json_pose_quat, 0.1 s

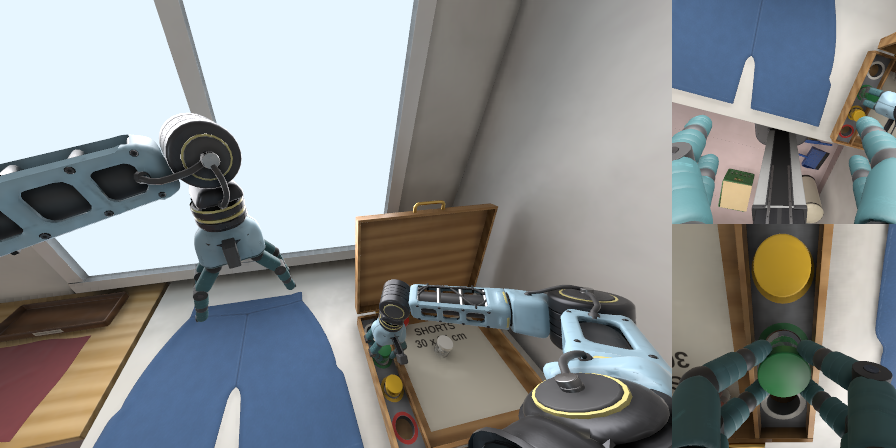R 366 -302 80, 0 0 -100, 26 97 0, 19, tips 19 -17 130, 19 18 131, -19 20 131, -19 -20 131. L 411 -14 440, 0 0 -100, 0 -100 0, 112, tips 19 66 131, 19 -66 131, -19 -66 131, -19 66 131. Base. Head -26 34. Camera 133 -40 730, 74 -36 -56, -43 -90 0
{"right": {"position": [0.366, -0.302, 0.080], "rotation": [0.001, -0.130, -0.992, -0.002], "gripper": 0.019, "thumb": [0.019, -0.017, 0.130], "index": [0.019, 0.018, 0.131], "middle": [-0.019, 0.020, 0.131], "ring": [-0.019, -0.020, 0.131]}, "left": {"position": [0.411, -0.014, 0.440], "rotation": [0.001, -1.000, 0.000, 0.001], "gripper": 0.112, "thumb": [0.019, 0.066, 0.131], "index": [0.019, -0.066, 0.131], "middle": [-0.019, -0.066, 0.131], "ring": [-0.019, 0.066, 0.131]}, "base": [0.000, 0.000, 0.000], "head": [-0.448, 0.597]}

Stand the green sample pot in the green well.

{"right": {"position": [0.367, -0.302, 0.072], "gripper": 0.004, "thumb": [0.019, -0.008, 0.127], "index": [0.020, 0.002, 0.124], "middle": [-0.018, 0.004, 0.125], "ring": [-0.018, -0.004, 0.125]}, "left": {"rotation": [0.000, -1.000, 0.000, 0.000]}}
